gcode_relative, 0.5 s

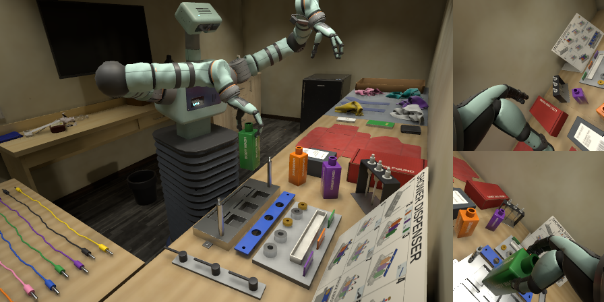R 476 -111 269, 0 1 -100, 96 28 1, 45, tips 13 12 105, 20 69 105, 5 69 105. L 493 268 462, 0 0 -100, -100 0 0, 81, tips 13 10 103, 18 -89 104, 3 -90 105. Base. Camera 1030 -656 544, -71 58 -40, 65 76 -6

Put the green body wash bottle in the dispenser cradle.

T1 G91 G1 X46.0 Y-94.7 Z-14.8 A-0.1 B-0.1 C-1.4 S29.7
T2 G91 G1 X0.0 Y-0.4 Z0.1
